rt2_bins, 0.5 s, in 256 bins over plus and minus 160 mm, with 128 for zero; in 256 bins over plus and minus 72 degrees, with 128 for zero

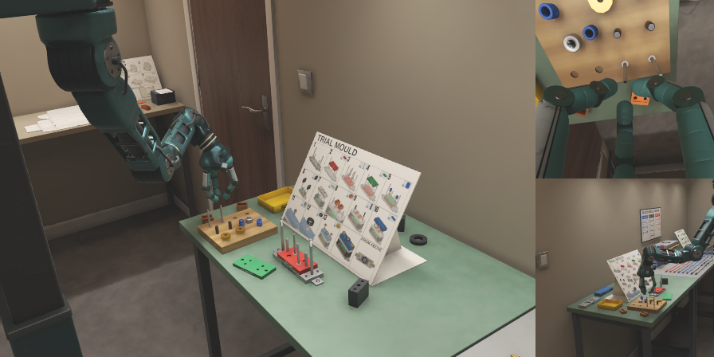R 452 282 118, -1 0 -100, -74 68 0, 19, tips 0 -18 152, 15 9 152, -15 9 152. Base. Camera -147 -954 746, 49 78 -39, 83 -55 -7

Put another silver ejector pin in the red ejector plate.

0 128 128 123 128 128 128 223 128 128 128 128 128 128 128 128 128 128 128 128
